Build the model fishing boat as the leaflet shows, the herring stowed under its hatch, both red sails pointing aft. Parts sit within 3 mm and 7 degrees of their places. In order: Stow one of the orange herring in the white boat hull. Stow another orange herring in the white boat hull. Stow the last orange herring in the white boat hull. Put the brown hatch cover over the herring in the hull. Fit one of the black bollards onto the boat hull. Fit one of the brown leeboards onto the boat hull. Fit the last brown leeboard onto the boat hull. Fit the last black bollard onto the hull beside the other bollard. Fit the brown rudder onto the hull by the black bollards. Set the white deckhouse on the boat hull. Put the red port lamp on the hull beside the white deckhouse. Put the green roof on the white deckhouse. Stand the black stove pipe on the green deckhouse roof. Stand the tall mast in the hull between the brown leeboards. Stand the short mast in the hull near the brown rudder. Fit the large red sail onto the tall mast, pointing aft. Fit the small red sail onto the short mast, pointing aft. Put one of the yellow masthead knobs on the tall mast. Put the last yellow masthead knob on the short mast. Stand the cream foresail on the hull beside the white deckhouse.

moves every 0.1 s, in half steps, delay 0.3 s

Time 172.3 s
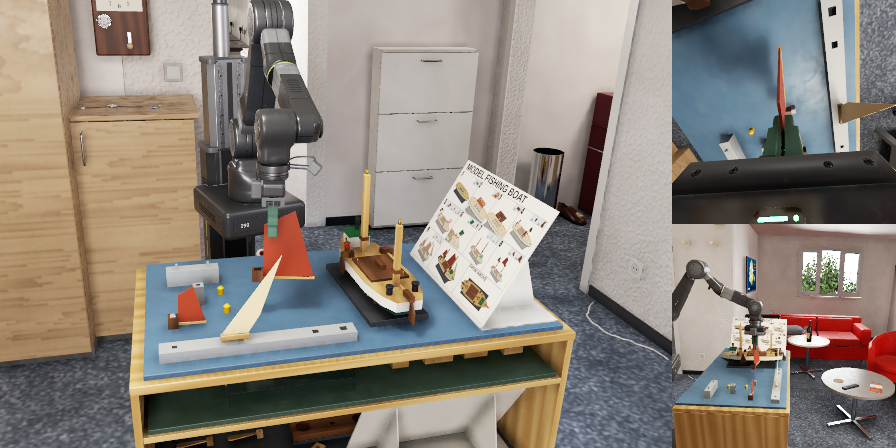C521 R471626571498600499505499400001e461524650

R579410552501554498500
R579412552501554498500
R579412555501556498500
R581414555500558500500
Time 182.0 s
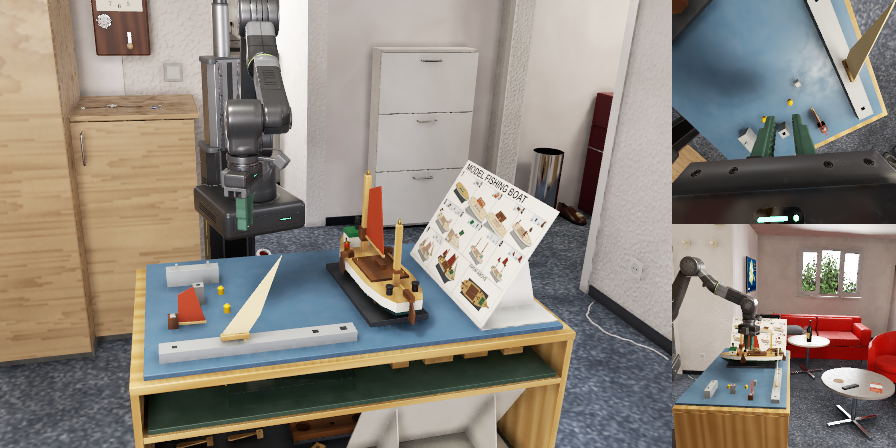C521 R451626570500600500482500402020e452522651

R430552462499468502500
R449550473497478501500
R469540485497486501500
R489530496
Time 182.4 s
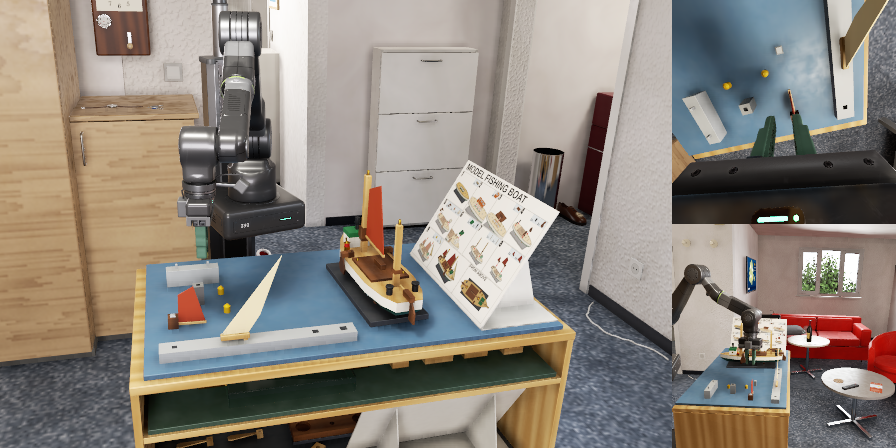C521 R430638559499600500514500401020e444532638

R499520502
hold
hold
hold
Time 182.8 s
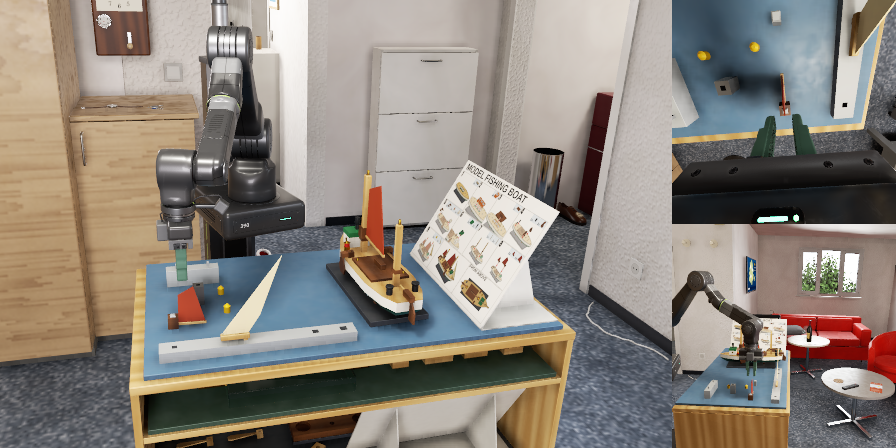C521 R423648555499600499525499403020e440538631

hold
hold
R503496502
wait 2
R501502503
R501516503
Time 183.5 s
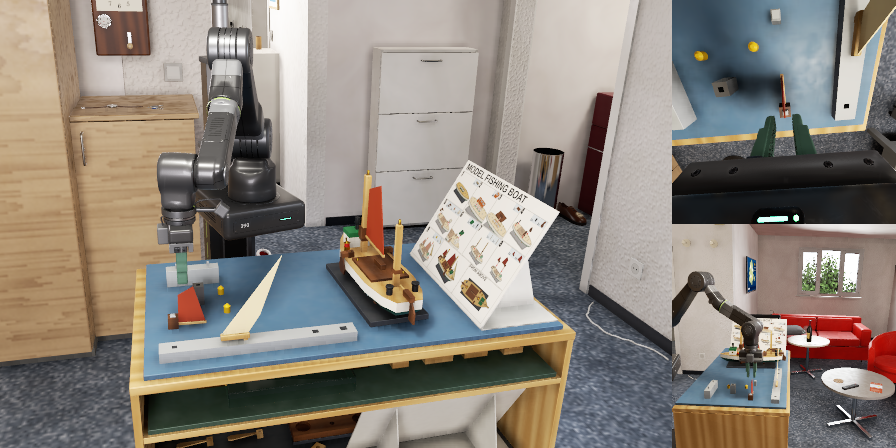C521 R423649555499600499525499403020e440539631

R501532503501498503500
R501544503
R503548502
R501540503
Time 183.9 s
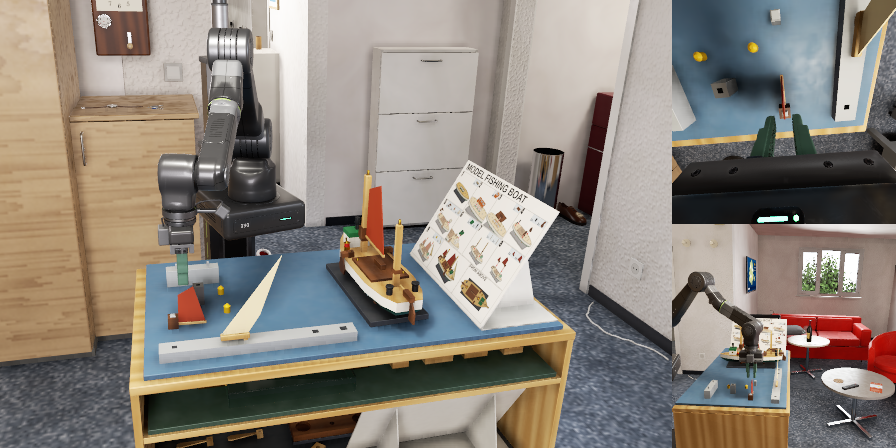C521 R423650555499600499525499403020e440540630

R501528503
R501514503
hold
hold
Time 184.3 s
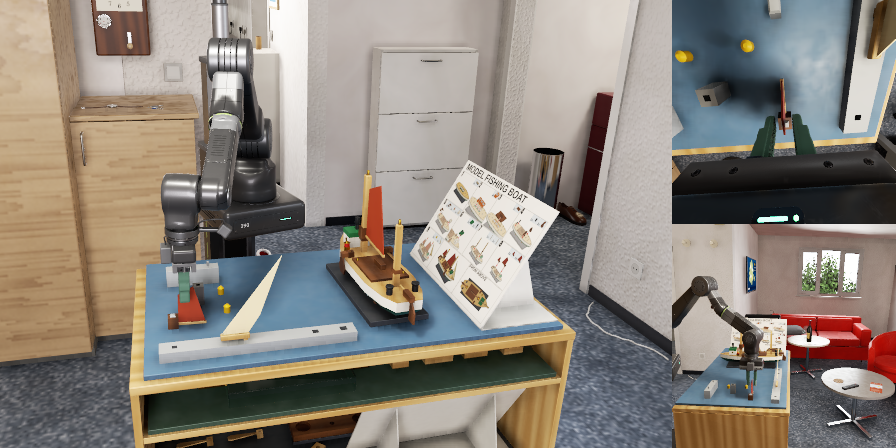C521 R423660555497600499526500403020e441545626

R501498503500500500479
R501498503
hold
hold
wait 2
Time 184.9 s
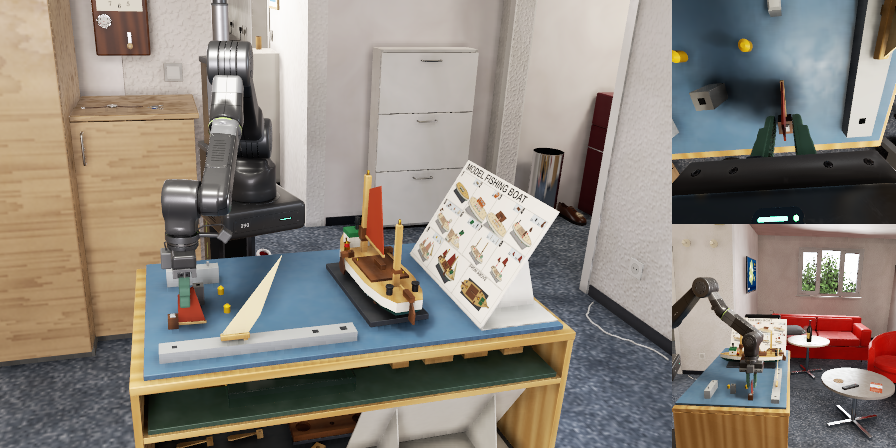C521 R423663555497600499526500403020e441546625

hold
hold
R501480503
R502460501
R505446503500502500500
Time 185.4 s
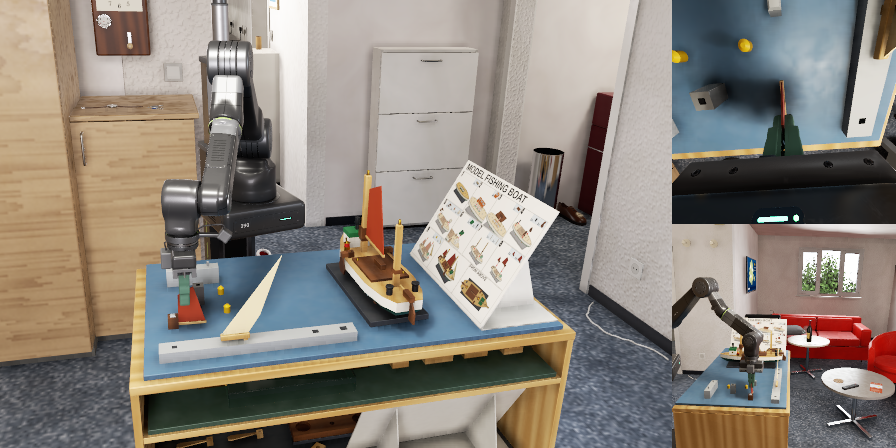C521 R423663555498600499526500403001e441546625

R514440503500506500500
R539436504500514500500
R567432504500524500500
R591432506500534500500
